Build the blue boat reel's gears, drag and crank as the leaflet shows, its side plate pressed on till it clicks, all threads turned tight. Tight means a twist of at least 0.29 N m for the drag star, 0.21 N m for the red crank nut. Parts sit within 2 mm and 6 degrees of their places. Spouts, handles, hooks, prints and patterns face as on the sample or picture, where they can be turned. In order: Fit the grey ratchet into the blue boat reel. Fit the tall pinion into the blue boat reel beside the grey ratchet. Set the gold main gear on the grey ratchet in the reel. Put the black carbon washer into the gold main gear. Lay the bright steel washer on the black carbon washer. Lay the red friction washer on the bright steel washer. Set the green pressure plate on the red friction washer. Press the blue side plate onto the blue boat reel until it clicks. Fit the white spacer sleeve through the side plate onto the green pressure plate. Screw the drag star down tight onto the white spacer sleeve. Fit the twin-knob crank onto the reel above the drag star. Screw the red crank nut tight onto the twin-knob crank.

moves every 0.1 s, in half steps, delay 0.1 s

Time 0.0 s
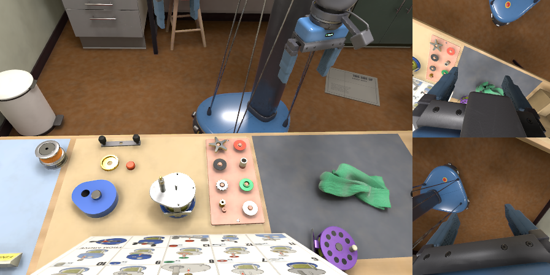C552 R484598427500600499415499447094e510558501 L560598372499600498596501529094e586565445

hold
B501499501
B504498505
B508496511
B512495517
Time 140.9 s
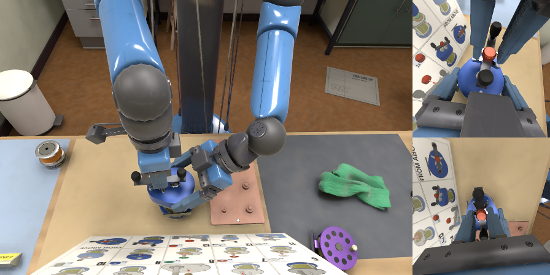C552 R480620316500600500460500592026e455551391 L486633316423562483479500598085e543560396

R500500500500386500500
R500500500500384500500
R500498500500384500500
R500500500500394500485
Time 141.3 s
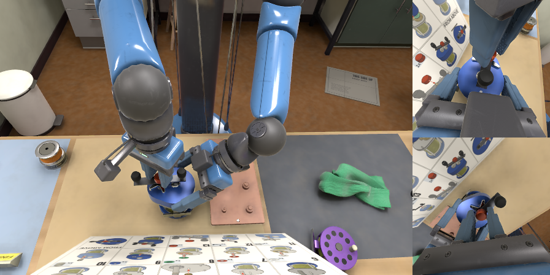C552 R480620315500600500402500519026e456551391 L486633316423562483479500598085e543560396

R500500500500434500500
R500500500500476500500
hold
hold
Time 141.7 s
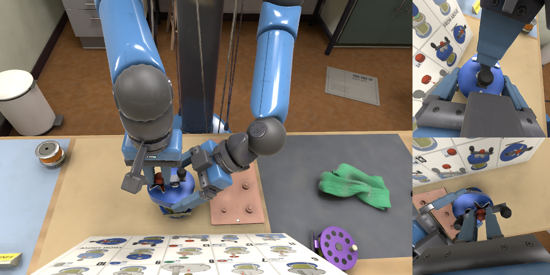C552 R480620315500600500400500499020e456551391 L486633316423561483479500598085e543560396

hold
R500498500500508500500
R500498500500548500500
R500498500500592500500
R500498500500612500500
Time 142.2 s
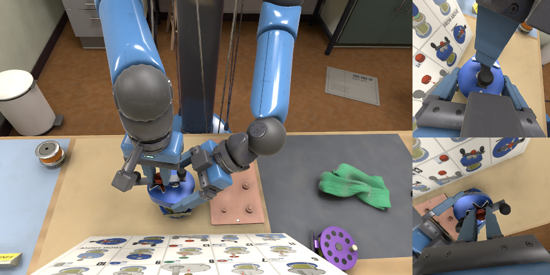C552 R480620316500600500410500544020e456551391 L486633316423561483479500598085e543560396

R500498500500614500500
R500498500500614500500
R500498500498616501500
R500498500498616501500
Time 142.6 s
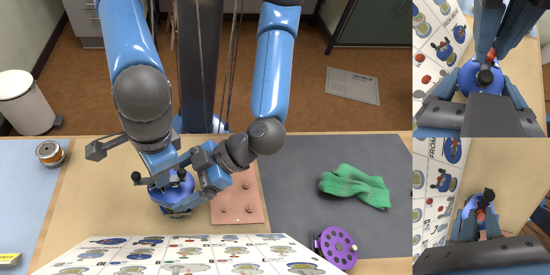C552 R480621316500600500466500594020e455551391 L486633316423561483479500598085e543560396

R500498500500616500500
R500498500500614500500
R500498500500614500500
R500498500498616501500
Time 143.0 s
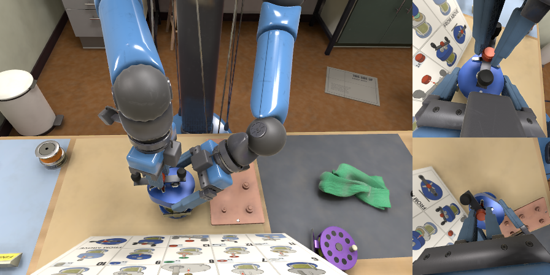C552 R480621316500600500559500581020e455551391 L486633316423562483479500598085e543560396

R502498499498616501500
R502498499500614500500
R500500500500614500500
R500500500498616501500
